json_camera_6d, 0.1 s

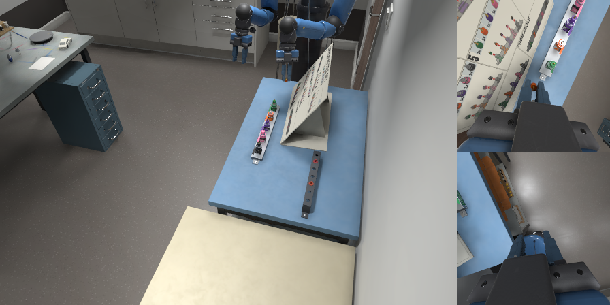R 52 -459 1694, -8 84 54, -87 -32 37, 40. L 261 -337 1552, 2 93 38, -100 -1 8, 14. Base. Camera 1067, -4 -70 -71
{"right": {"position": [0.052, -0.459, 1.694], "rotation": [-0.480, 0.441, -0.758, -0.873, -0.319, 0.368], "gripper": 0.040}, "left": {"position": [0.261, -0.337, 1.552], "rotation": [-0.075, 0.378, -0.923, -0.997, -0.006, 0.078], "gripper": 0.014}, "base": [0.000, 0.000, 0.000]}

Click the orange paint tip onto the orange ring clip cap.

{"right": {"position": [0.052, -0.458, 1.694], "rotation": [-0.480, 0.441, -0.758, -0.874, -0.319, 0.368], "gripper": 0.040}, "left": {"position": [0.233, -0.307, 1.520], "rotation": [-0.072, 0.365, -0.928, -0.997, -0.005, 0.076], "gripper": 0.000}, "base": [0.000, 0.000, 0.000]}
